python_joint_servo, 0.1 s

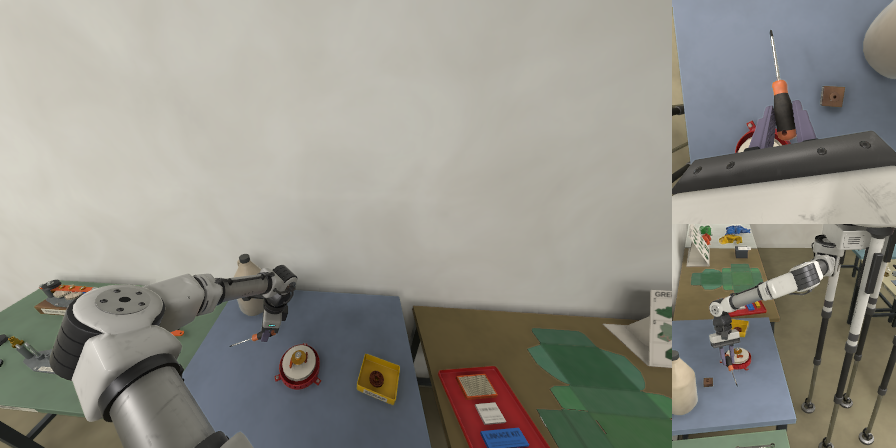R joints -59 105 120 99 -88 -74 -140, 713 219 98, -7 34 -94, 98 18 -1, 25. Torso joints 669. Base. Camera 261 -1 748, 87 -1 -49, -1 -100 0
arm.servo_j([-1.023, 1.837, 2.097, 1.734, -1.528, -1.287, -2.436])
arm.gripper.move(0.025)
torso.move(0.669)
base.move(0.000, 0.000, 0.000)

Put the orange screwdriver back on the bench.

arm.servo_j([-0.944, 1.806, 2.161, 1.656, -1.543, -1.336, -2.584])
arm.gripper.move(0.000)
